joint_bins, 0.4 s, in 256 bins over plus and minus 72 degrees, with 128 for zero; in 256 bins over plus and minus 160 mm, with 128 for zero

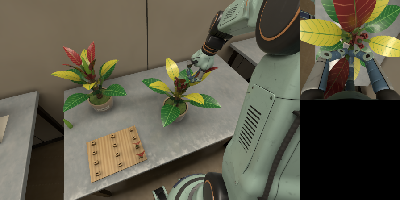R joints 28 15 102 17 58 -22, 429 -172 343, 8 17 -98, 97 -26 3, 4, tips 0 -14 146, 3 1 144, -10 7 146. Torso joints 288. Base. Head -20 53. Camera 41 184 811, 57 -21 -80, -34 -94 0

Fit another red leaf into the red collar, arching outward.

128 128 128 128 127 128 0 128 128 128 128 128 128 128 128 128 128 128 128 128 128 128
